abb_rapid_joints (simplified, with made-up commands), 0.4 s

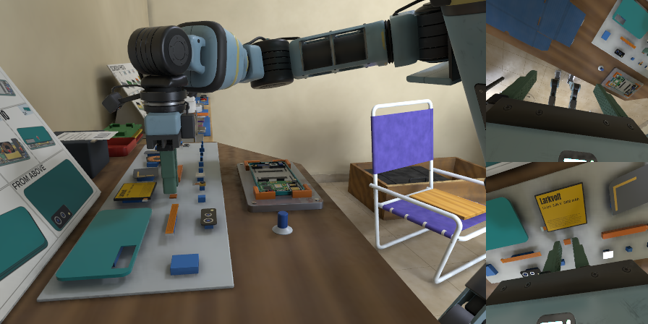R joints 107 41 -72 83 78 -96 54, 597 -281 26, 0 0 -100, -25 -97 0, 22. L joints 140 19 -74 86 -75 112 -108, 500 73 284, 0 0 -100, 0 -100 0, 110. Torso joints 320. Base. Camera 669 261 226, -33 -90 -30, -94 35 -1
T_ROB_R: MoveAbsJ [107.3,41.3,-71.6,82.6,77.7,-96.4,53.5], v10, fine, tool0;
T_ROB_R: g_MoveTo 21.7;
T_ROB_L: MoveAbsJ [139.6,18.9,-74.0,85.9,-74.6,111.8,-107.7], v10, fine, tool0;
T_ROB_L: g_MoveTo 110.0;
Set_torso [320.3];
Set_base [0.0,0.0,0.0];

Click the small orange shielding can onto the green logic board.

T_ROB_R: MoveAbsJ [106.7,41.2,-71.7,82.5,77.2,-95.6,53.4], v20, fine, tool0;
Set_base [0.0,-0.1,0.0];
